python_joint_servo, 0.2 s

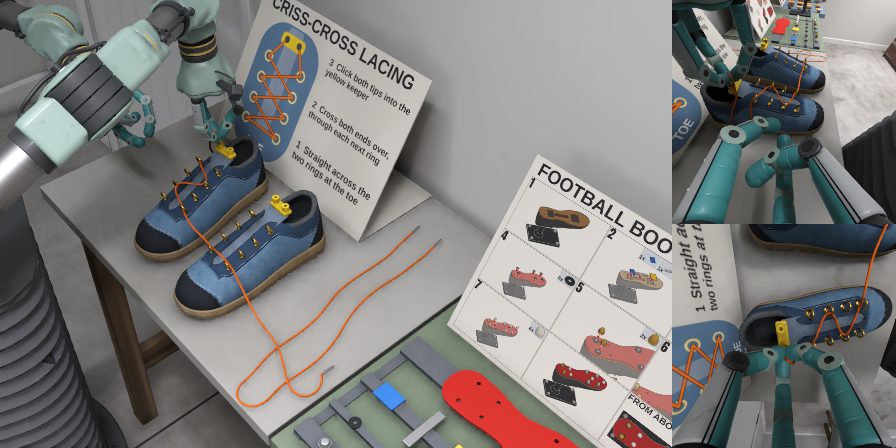R joints 117 -13 -121 48 -84 103 33, 569 77 144, 6 -9 -99, -97 22 -8, 0, tips 0 -7 145, 7 5 146, -6 2 144. L joints 83 68 -80 130 -90 38 -77, 447 127 140, 34 -82 -47, -65 -56 50, 21, tips 0 -28 100, 12 -7 146, -12 -7 146. Torso joints 203. Base. Camera 304 -1015 1000, 29 66 -70, 91 -41 0
right.servo_j([2.038, -0.232, -2.108, 0.838, -1.467, 1.795, 0.575])
right.gripper.move(0.000)
right.move_thumb(0.000, -0.007, 0.145)
right.move_index(0.007, 0.005, 0.146)
right.move_middle(-0.006, 0.002, 0.144)
left.servo_j([1.442, 1.192, -1.393, 2.261, -1.566, 0.663, -1.338])
left.gripper.move(0.021)
left.move_thumb(0.000, -0.028, 0.100)
left.move_index(0.012, -0.007, 0.146)
left.move_middle(-0.012, -0.007, 0.146)
torso.move(0.203)
base.move(0.000, 0.000, 0.000)

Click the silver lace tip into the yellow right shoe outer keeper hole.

right.servo_j([2.033, -0.231, -2.109, 0.841, -1.468, 1.788, 0.580])
right.move_thumb(0.000, 0.006, 0.137)
right.move_index(-0.007, -0.006, 0.135)
right.move_middle(0.008, -0.003, 0.136)
left.move_thumb(0.000, -0.028, 0.102)
left.move_index(0.013, -0.007, 0.147)
